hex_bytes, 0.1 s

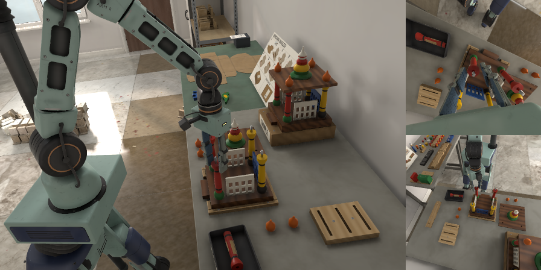R -20 586 726, 0 100 0, -70 0 71, 41. Base. Camera 765, -6 55 83, 99 10 0

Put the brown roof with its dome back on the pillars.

800800793800800800B35800800800
